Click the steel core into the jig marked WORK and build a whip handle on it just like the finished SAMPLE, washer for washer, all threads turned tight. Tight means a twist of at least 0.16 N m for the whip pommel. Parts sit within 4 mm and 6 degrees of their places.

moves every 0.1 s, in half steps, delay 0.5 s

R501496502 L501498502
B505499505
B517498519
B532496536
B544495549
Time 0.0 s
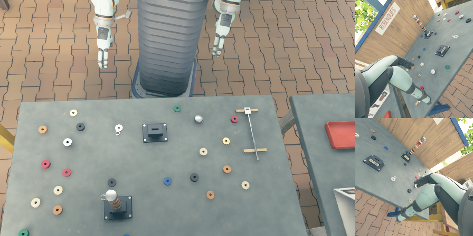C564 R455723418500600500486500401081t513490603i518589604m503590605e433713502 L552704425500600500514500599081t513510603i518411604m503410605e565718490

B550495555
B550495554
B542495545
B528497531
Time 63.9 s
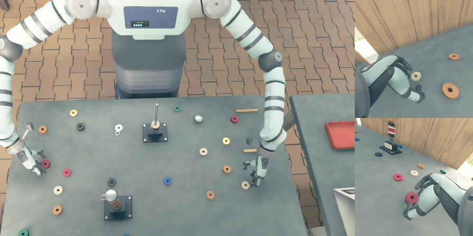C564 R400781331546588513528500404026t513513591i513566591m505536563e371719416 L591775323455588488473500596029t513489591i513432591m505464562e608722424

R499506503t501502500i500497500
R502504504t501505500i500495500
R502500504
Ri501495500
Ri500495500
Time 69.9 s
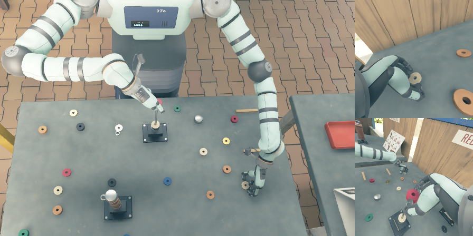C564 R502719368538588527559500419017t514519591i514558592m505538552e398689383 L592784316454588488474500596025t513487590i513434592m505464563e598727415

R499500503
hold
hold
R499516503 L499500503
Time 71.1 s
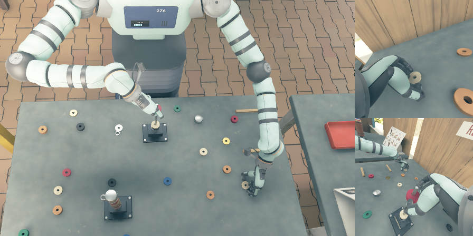C564 R502734368538588527559500419017t514519591i514558592m505538552e397699384 L592785316455588487473500596021t513485590i514438591m505464562e597727414

R501538502t501505499i501494498 Lt500491498i501510496m500500498
R501526502500500500500t500502499i500498499 Lt501484495i503516492m500500497
R499516503t500499500i500501500 Li503515493
R498506501 Li503515493m500500497
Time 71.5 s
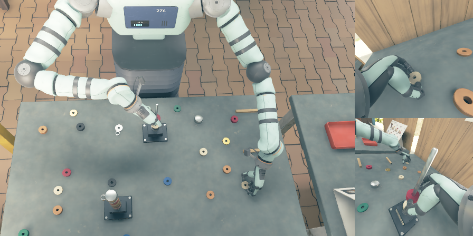C564 R502753368538588527559500419017t514519591i514558592m505538552e398712387 L591785316455588488473500596018t514483590i514442591m505464562e597727414

R497500499t500497500i500502500 Lt501486495i502514494m500500497
R483492488t499497500i499502500 Lt500488496i501513495
R462488478t499494500i499507500m500500502 L499496503t500489496i501512495m500500497
R438488475500502500500t498494500i499507500m500499505 L497478504t500491497i501511496
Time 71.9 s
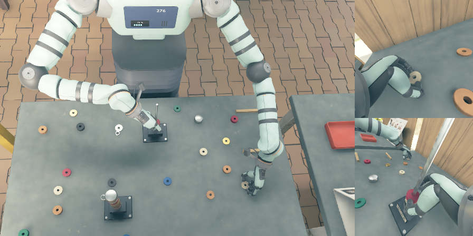C564 R502760368538588528558500419017t514519591i514559592m505538552e398717388 L591785316455588488473500596016t514482590i515443591m505463560e597727414

R421492481t499496500m500498506 L494454505t500492497i502510496m500500497
R411502500500504500500m500499506 L484434512500504500500t500494497i501508497
R404512519500506500500t501500499m500500505 L467426523500508500500m500500498
R402518524500508500500m500501504 L445428534498512501500t500495498m500499498
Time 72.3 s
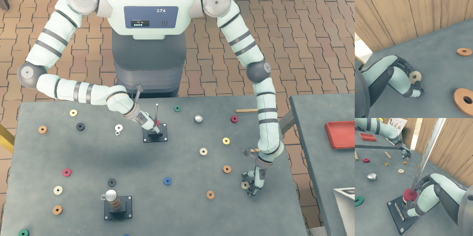C564 R498759366538588527558500419022t513515591i514562592m505538553e395715389 L592785316455588488474500596016t514481591i514443592m505463557e597727414

R402520524500506500500 L428434545500518500500i501507498
R404522523500506500500 L421436548500520500500t500496498
R404520523501506502500 L418436547501520502500i501506498
R405520525501506502500 L421436548501520502500
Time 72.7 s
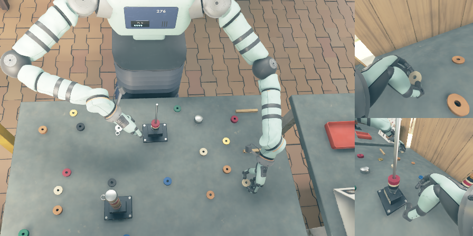C564 R479760364539588526556500417028t512511591i513567592m505536560e381709399 L588773318455588489476500597016t514481591i514443592m505463554e604722419

R405520525500506500500 L421436548501522502500t500497498i501505498
R405520525502508499500 L419434549501522502500
R405520525503508501500 L419434549501520502500m500500501
R411518522501506502500 L421436548501520502500i501505499
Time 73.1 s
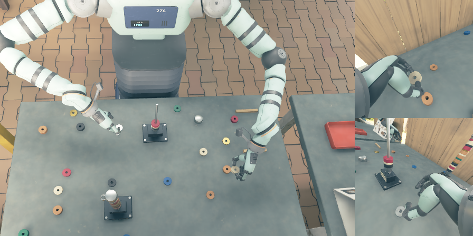C564 R458765369540588524551500414028t513511590i513568592m505537562e368701413 L571759327454589494489501599016t514481591i514443592m505462553e611717424

R419516520498504501500 L420436546501522502500
R436512516500502500500 L420436546501520502500
R454508512500502500500 L421436548503520501500
R477504507 L421436548503520501500
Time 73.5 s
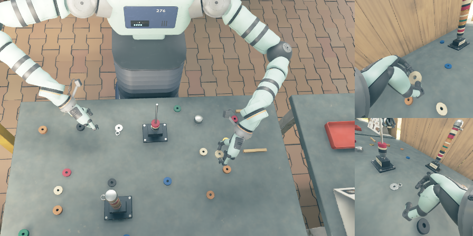C564 R434770374542588522546500411028t513511590i513568592m505537562e361691425 L552744339454589502505501600016t514481591i514443592m505462553e613711425

R493500504 L421434548501520502500
L421438548501522502500m500500501
L421444548500520500500i500505498
L424460545500518500500t499498498
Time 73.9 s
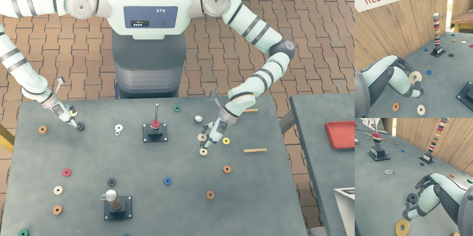C564 R422773377542588521544500410028t513511590i513568592m505537562e359689434 L537733348454589508518500598016t514481591i515442592m505462553e612705421

L433476540501516502500
L448490530501512502500
L464496522501508502500t500497498
L482498513
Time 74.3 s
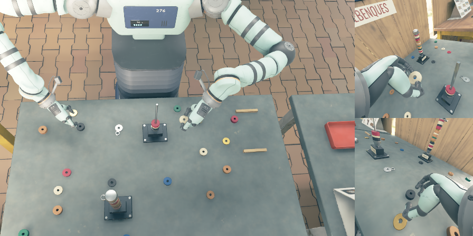C564 R422773377542588520544500410028t513511590i513568592m505537562e358689434 L519720358456589515532500595016t514481591i515442592m505462554e607699413

Lt500499499i501504499
Li501503499m500501501
Lm500501502
hold
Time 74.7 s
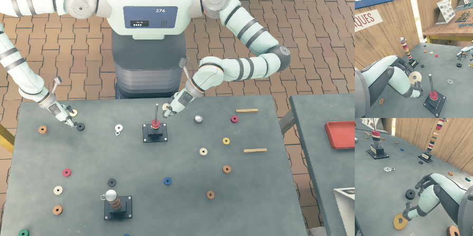C564 R421773377542588520544500410028t513511590i513568592m505537562e358689434 L507717365457588519541500591016t514481591i514442592m505462554e602698406

hold
L504498503i500504499
R504496503
L504498503
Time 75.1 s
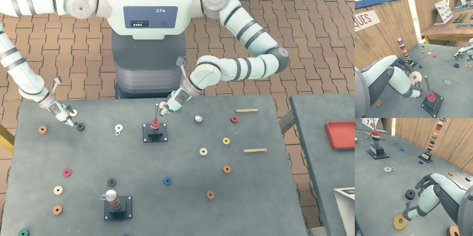C564 R421773377542588520544500410028t513511590i513568592m505537562e358689434 L506718365457588520541500591016t514481591i515442592m505463556e601699406

hold
hold
L501498502
R506504495t500501500i501498499 L496498504499500498500
R517514480t500504500i501495499m500500499 L488498508500500496500
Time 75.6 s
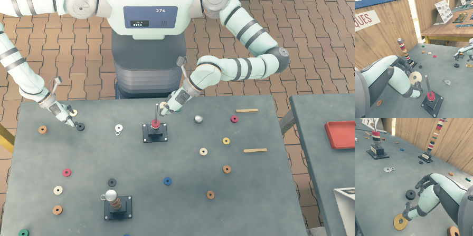C564 R422773377542588521544500410028t513511590i513568592m505537562e359689434 L507718365457588520541500591016t514482591i514443592m505463556e602699406

R521522474t500501500i500498499m500500501 L483498511502500495500
R520526477 L479498512504500494500
R513526485i500502500m500500501 L479500512503502492500
R506522495 L486500512
R503514501 L491502509501500497500
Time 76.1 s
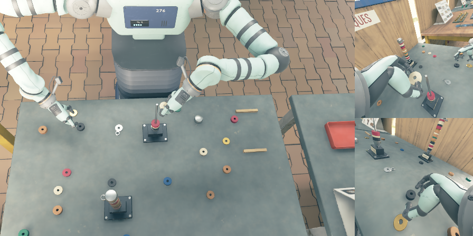C564 R423774376542588521544500410027t513512590i513567591m505537562e359692432 L506718365458589519541499591016t514482591i514443592m505463556e601698405

R501504502 L496502506
L499504503
L501506502
L501508502
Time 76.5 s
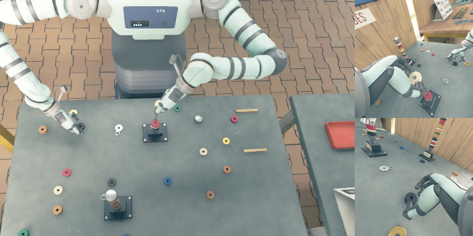C564 R426781371543588521544500410026t513513590i513565591m505537563e361698428 L502719367463590522542495591016t514482591i514443592m505463556e597696402

L502508504
L502506504
hold
hold
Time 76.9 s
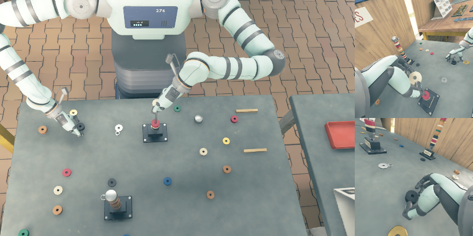C564 R426782371542588521544500410026t513513590i514566591m505537563e361699428 L500720368463590522541495591016t514482591i514443592m505463556e596697401

hold
R504502503 L503516501
R504508503t500502500i500498500 L503536501
Rt500504500i500495500 L502554504
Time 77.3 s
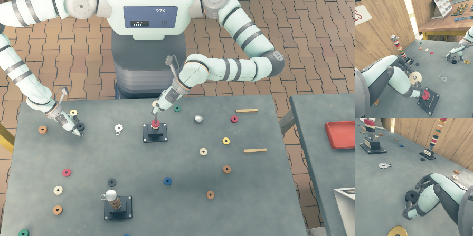C564 R426782371542588520544500410026t513513590i514566591m505537563e361699428 L500722368463590522541495591016t514482591i514443592m505463556e596698402

L502568504
Ri500495500 L501580502
Rt501502500i501496500 L501584502
Ri501496500 L502576504
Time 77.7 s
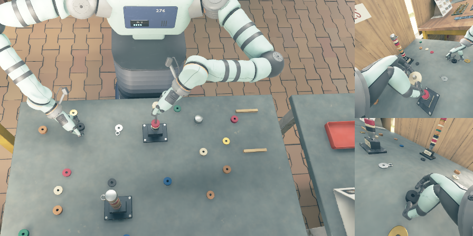C564 R427783371542588520544500410026t513513590i514566591m505537563e361700427 L501726368464590522541495591016t514482591i514443592m505463556e596701402

Rt500502500 L502564504
Ri500497499m500500499 L501546502
Rt500509497i501491496m500500497 L501532502i500502500
Rt501516495i502485493 L503522501t500499500i500501500
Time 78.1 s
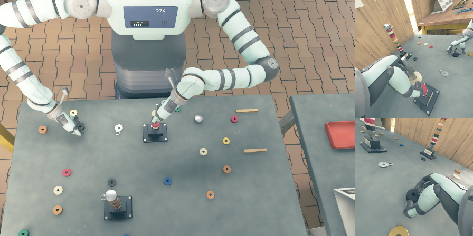C564 R427784371542588520544500410019t513517590i514560591m505537563e361700427 L500743368463590522541495591016t514482591i514443592m505463556e596712405

Rm500500497 L504514503t500501500i500499500
Rt502516494i503484493m500500497 L501504502t500502500
Rt502515495i503485494 L504498500t500503500i500498500
Rt501514495i502486494m500500497 L523492493t500503500i500497500
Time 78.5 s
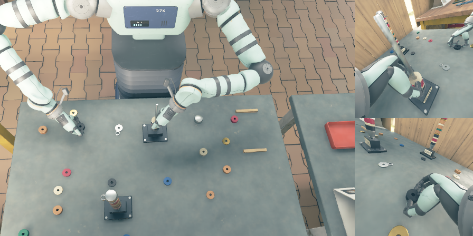C564 R427783371542588520544500410017t513518590i514558591m505537561e361700427 L500756368463590522541495591016t514482591i514443592m505463556e595720408

R501494502t501512496i502487495 L546488484t499505500i499493500m500500501
R502478504t501511496i502488495m500500497e501480493 L573492481t499506500i499492499m500500503
R504458500t500510496i502489496e499462494 L594500487t499504499m500500504
R513440496t500509496i502490496m500500498e501458493 L606512497499500503500m500500504
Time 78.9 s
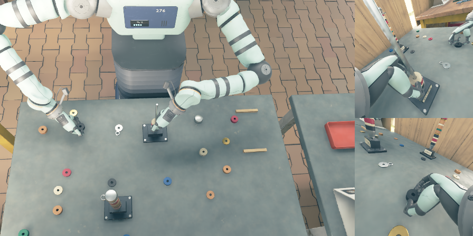C564 R427784371542588520544500410016t514519591i514558591m505537558e361700427 L501757368463591522541495591019t514483591i514441592m505463556e595721409

R525428488500498500500t500508497m500500498 L607524505m500500503
R542426477500496500500i501491496m500501498 L607530509499500503500m500500502
R557428467500496500500t500507498i501491497 L607530509499500503500
R566430463500494500500i501492497 L606530507499500503500m500500501
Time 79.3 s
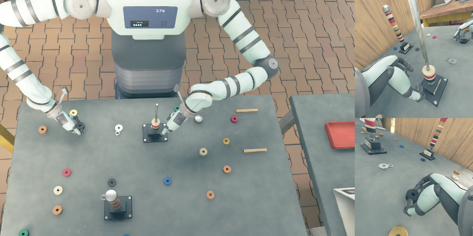C564 R427779371542588520544500410016t514519591i515558592m505537555e361696427 L515756364463590522541495591028t513489591i513434592m505464559e605716415

R568428462500494500500 L606530507499500503500
R571428467501496497500t500506497 L606530510499500503500
R572426473499496498500 L606530510499500503500
R573426481500494500500 L601530510497500504500
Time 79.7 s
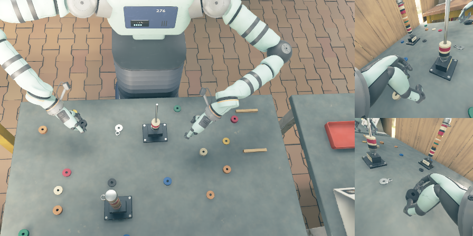C564 R435764366542588521545500411017t514519591i514558592m505538553e363688422 L539763366461590521541497591029t513489590i513432591m505464562e616712431

R575426489500494500500t500506498 L593526507
R575428498499494498500e531482455 L573520508
R574428506499494498500 L550514506500502500500
R573428513500494500500 L527506505
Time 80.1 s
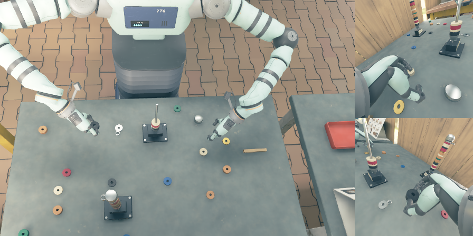C564 R450749358541588523549500413017t514519591i514558592m505538553e367686413 L562770367459589520541498591029t513489590i513432591m505464562e621710443

R575430516500496500500 L508500503500500500500
R576434518499496498500
R577440520499494498500
R572456520499494498500
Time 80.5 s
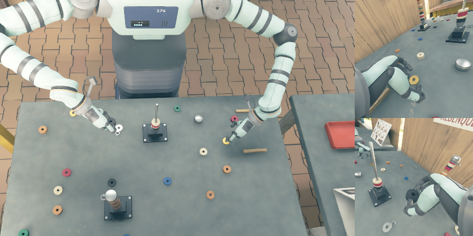C564 R469731358540588525553500415017t514519591i514558592m505538553e374683403 L580775369457588520542500591029t513489590i513432591m505464562e622713448

R566476516500496500500
R551490513500496500500
R537496511
R517500507
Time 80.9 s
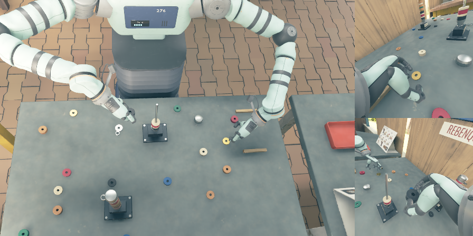C564 R486718361539588526557500418017t514519591i514558592m505538553e384678394 L580775369457588520542500591029t513489590i513432591m505464562e622713448

hold
hold
hold
hold
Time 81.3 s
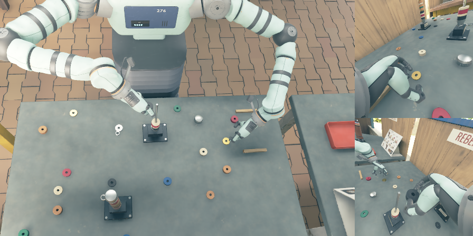C564 R497717364538588527559500419017t514519591i514558592m505538553e393677387 L580775369457588520542500591029t513489590i513432591m505464562e622713448

hold
R496496502 L496496502
L496496500
hold
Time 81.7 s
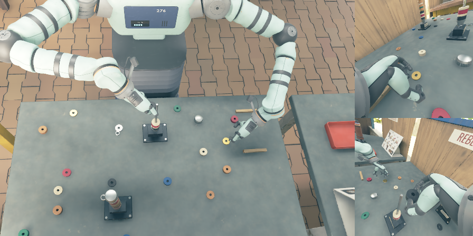C564 R497717364538588527558500419017t514519591i514558592m505538553e393677387 L580775369457588520542500591029t513489590i513432591m505464562e622713448

R496498502
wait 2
R506498508 L488508488t500499500i500501500
R514498515 L477520476t500495499i500505499m500500499
R517498516 L476524474t500498500i500502500m500499500
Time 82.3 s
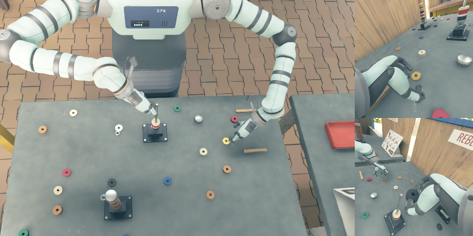C564 R496717364538588527558500419017t514519591i514558592m505538553e393677387 L580775368457588520542500591029t513489590i513432591m505464562e622713448

R517498516 L483524479t501495499i501505499m500500499
R513500513 L490522489t501501501i500499501m500500501
R510502511 L494518496
R506504508 L496510500
R503504505
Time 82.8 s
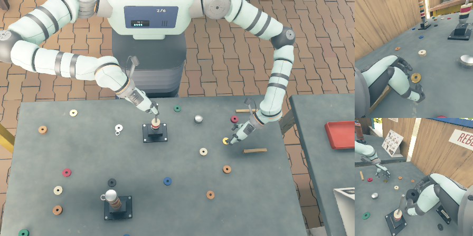C564 R499717366538588527558500419017t514519591i514558592m505538553e395677386 L576779364457588520542500591024t513486590i513435591m505463562e620717444

R499506503
R497506504
R497508504
R498508501
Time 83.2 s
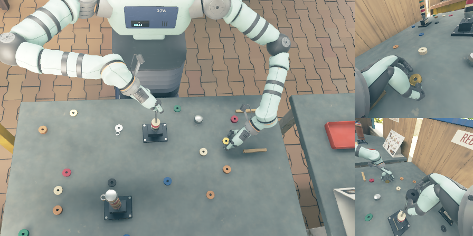C564 R502718368538588527558500419017t514519591i514558592m505538553e397677384 L575784362457588520542500591025t514486591i513435592m505463563e617721442

R498504501 L499496503
hold
hold
hold
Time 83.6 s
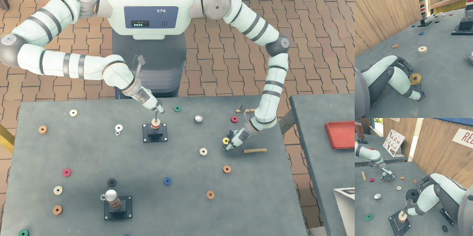C564 R502720368538588527558500419017t514519591i514558592m505538553e397679384 L575784362457588520542500591025t514487591i513435592m505463563e617721442

R499516503 L498504501
R499534503 L498510501t500497500i500503500
R498552501 Lt500495500i500505500
R498566501 L499504503i500505500
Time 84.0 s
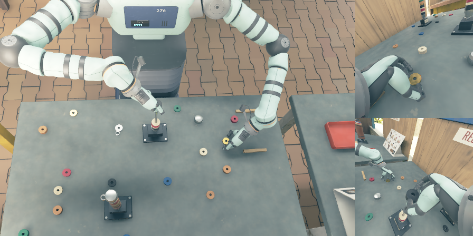C564 R502721368538588527558500419017t514519591i514558592m505538553e397679384 L575784362457588520542500591025t514487591i513435592m505463563e618721442

R498576501 Li500505500
R498580501e505552497 Li500505500
R500572500 Lt499498500
R501560502 Lt499498500
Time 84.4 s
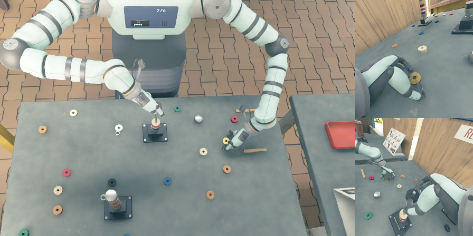C564 R502728368538588527558500419017t514519591i514558592m505538553e398684384 L575785362457588519541500591023t514486591i514436591m505463563e617722442

R499544503 Lt499496500i500499500
R498530501t500504498i501494498 Lt499497499i501503499m500500499
R498520501t500501499i500498499 Lm500500498
R498514501t500499500i500501500 Lt499497499i501505499
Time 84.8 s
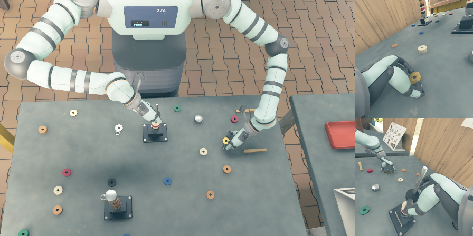C564 R502745368538588528559500419017t514519591i515558592m505538553e398695383 L575785362457588519541500591018t515483590i514442591m505463563e617722442

Rt500498500i500501500 Lm500500498
R497498499t500497500i500502500 Lt498497499m500500498
R480492487i500502500 Lt498496499i500506499m500500498
R460486473500502500500t499494500i499506500m500500501 L496498502m500500498
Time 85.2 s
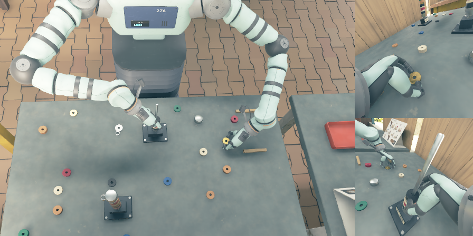C564 R502753368538588527559500419017t514519591i515558592m505538553e399701384 L575785362457588520541500591016t515481590i515442591m505463562e617722442

R442488460500508500500t498494500i499507500m500499505 L496480502t499495499i501507498m500500498
R429496448500514500500t498496500m500500505 L494456501t499494498i501508497m500500498
R424506442500524500500t500499500m500500505 L483434502t501492497i502510496m500500497
R422514438500532500500m500500505 L469422504t500494498i501508498
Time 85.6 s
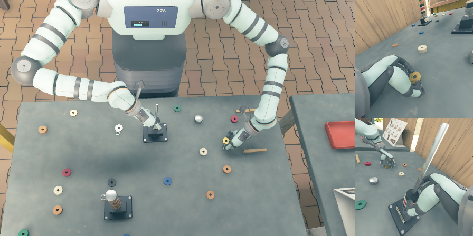C564 R500754367538588527558500419021t514516591i514561592m505538553e397701384 L575785362457588520541500591016t515481590i515442591m505463559e617722442

R421518436500536500500 L448418503m500500498
R421520436500538500500m500499503 L429418502t500493497i501508497m500500498
R423520435498538501500 L420418502
R426520436498536501500m500500501 L421418503m500499498
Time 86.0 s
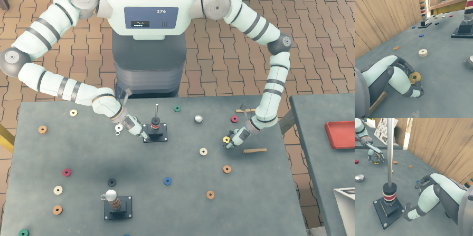C564 R486754355541588523549500413029t512511591i513567592m505538557e388697389 L574777362457588519541500591016t514481591i514442591m505463557e619717442

R424520437500536500500m500500501e493506508 L421418503t500495498i501507497
R424518437498538501500 L421418503i501506497
R426518436498538501500 L421418503i501506498
R426520436498536501500 L421420503t501496498
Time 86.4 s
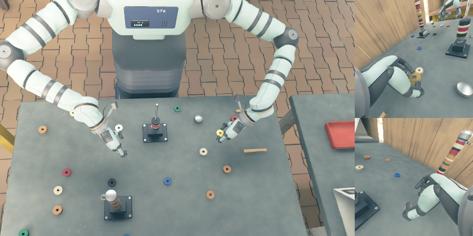C564 R468759338546588510520500402028t513511591i513567592m505537562e382699395 L558758362458589519541500591016t514481591i514442592m505463554e621707439

R426520436498536501500 L421418503
R428520435500538500500 L421418503
R429520437498538501500 L419420504
R429520437498538501500 L419426507i501505498
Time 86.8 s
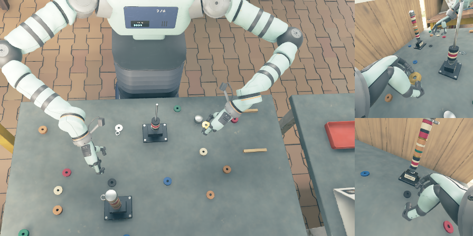C564 R453763325547588499496500400028t513511591i513567592m505537562e380701397 L543742363458589519541500591016t514481591i514442592m505462553e619701431

R431518438498536501500 L422446510m500500501
R437516444499534503500 L428468511
R452512457499526503500e531512478 L441486511t499497498
R467506470498518501500 L458494510
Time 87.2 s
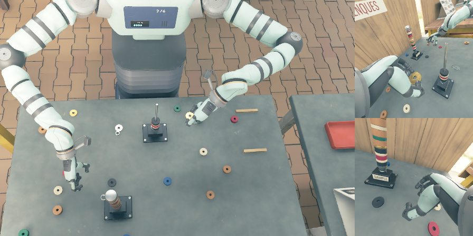C564 R437768310545588486469501405028t513511591i513567592m505537563e382706396 L525725363458588520542500591016t515481591i514442592m505462553e613695419

R484500486498510501500 L479498508t499497499i500504498
R496496497 Lt499498499m500501502
Lt500498499
Lm500501502
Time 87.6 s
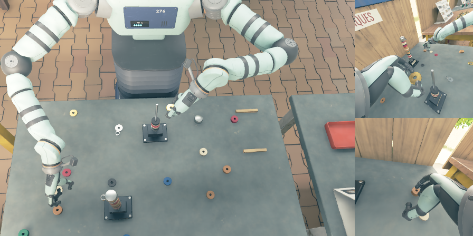C564 R423773298540588476448501415028t513511591i513567592m505537563e388709392 L509718364458588520542500591016t515481591i514442592m505462554e604691408

hold
hold
R504498503
R505496502
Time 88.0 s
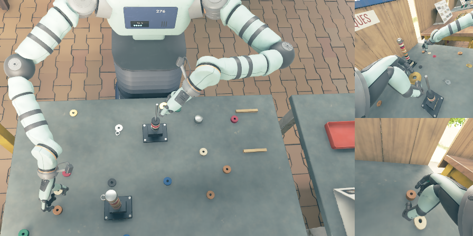C564 R420773295539588474444500417028t513511591i513567592m505537563e389710392 L506718365457588520542500591016t514481591i514442592m505463555e603692407

L502498504
hold
hold
R494508487t500501500i500498500 L492496506
R487520473 L483496511
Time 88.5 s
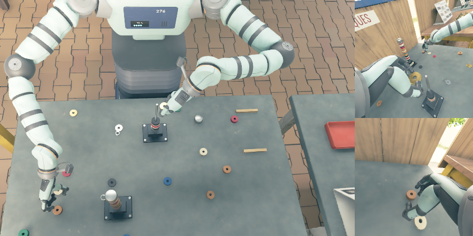C564 R421773295539588474444500417028t513511591i513567592m505537563e389710391 L506718365457588520542500591016t515481591i514442592m505463556e603692407

R487524473 L479498512
R489524479 L479500512
R493524490498502501500 L484502512
R497520499 L489504510
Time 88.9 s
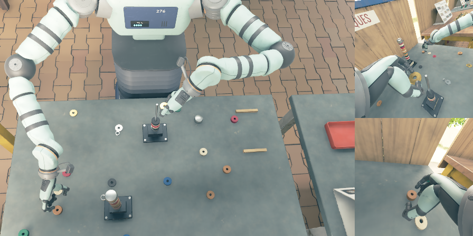C564 R420775293539588474444500417028t513512591i513567592m505537563e391710391 L505718366457588520542500591016t515481591i514442592m505463556e602692406

L493504508
R499500503 L496502506
R502496504 L499504503
L501506502
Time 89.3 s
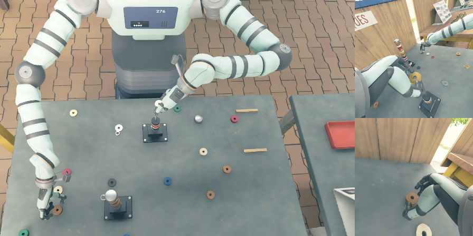C564 R418780289539588474444500417027t513512591i513566592m505537563e398714388 L502719367457588520541500591016t515481591i514442592m505463556e600692404

R502496504 L501508502
L501508502
L501504502
hold
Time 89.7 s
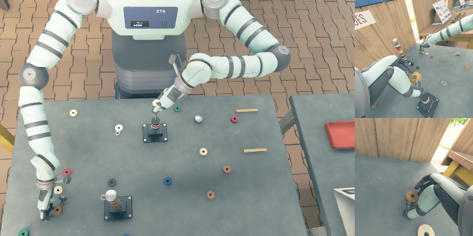C564 R418782289539588473444500417027t513512591i513566592m505537563e399716387 L500720368457588520542500591016t515481591i514442592m505463556e599693404

hold
hold
hold
hold
